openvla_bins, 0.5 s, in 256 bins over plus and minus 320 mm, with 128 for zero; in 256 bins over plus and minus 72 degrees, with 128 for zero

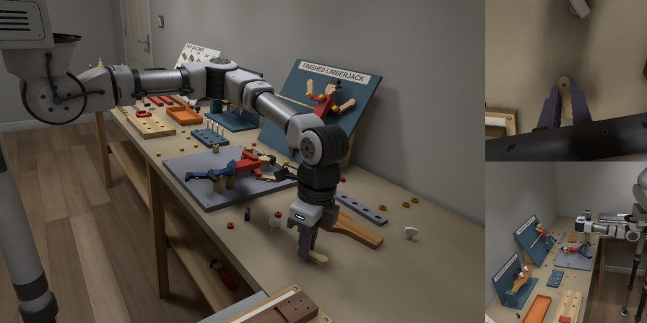R 127 175 630, -4 91 42, 59 -32 74, 14. Base. Camera 440, 5 -90 -43

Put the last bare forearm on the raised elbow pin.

124 89 130 129 108 119 0 128 128 128
